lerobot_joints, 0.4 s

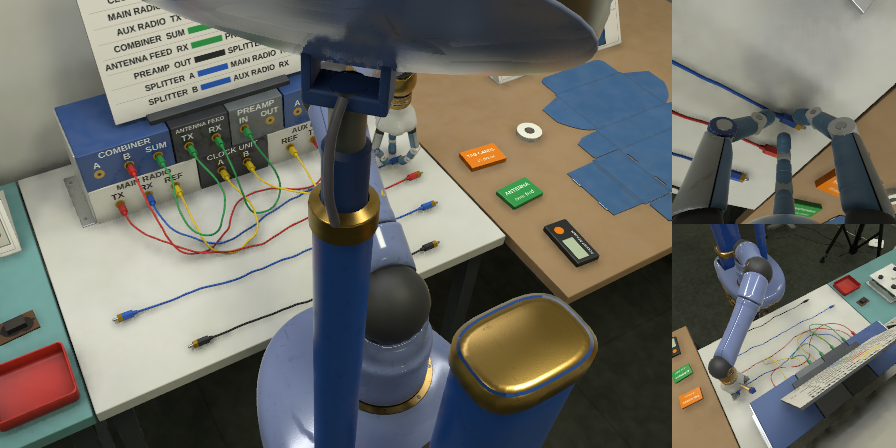R joints 9 63 -47 72 45 62 29, 538 -332 25, 0 -4 -100, 3 -100 4, 25, tips 0 -20 147, 18 10 147, -18 10 147. Torso joints 504. Base. Camera -390 350 1024, 59 -34 -73, -49 -87 2
{"j1.pos": 9.0, "j2.pos": 63.0, "j3.pos": -47.0, "j4.pos": 72.0, "j5.pos": 44.9, "j6.pos": 62.2, "j7.pos": 29.4, "grip.pos": 18, "thumb_x.pos": 0.0, "thumb_y.pos": -20.4, "thumb_z.pos": 146.5, "index_x.pos": 18.3, "index_y.pos": 9.9, "index_z.pos": 146.9, "middle_x.pos": -18.2, "middle_y.pos": 10.4, "middle_z.pos": 146.7, "t1.pos": 504.3, "forward.pos": 0.0, "left.pos": 0.0, "turn_left.pos": 0.0}

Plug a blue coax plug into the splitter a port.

{"j1.pos": 9.0, "j2.pos": 63.9, "j3.pos": -47.0, "j4.pos": 72.1, "j5.pos": 45.8, "j6.pos": 61.4, "j7.pos": 28.9, "grip.pos": 18, "thumb_x.pos": 0.0, "thumb_y.pos": -20.2, "thumb_z.pos": 146.8, "index_x.pos": 18.1, "index_y.pos": 9.9, "index_z.pos": 146.9, "middle_x.pos": -18.1, "middle_y.pos": 10.4, "middle_z.pos": 146.8, "t1.pos": 504.5, "forward.pos": -0.1, "left.pos": 0.0, "turn_left.pos": 0.0}
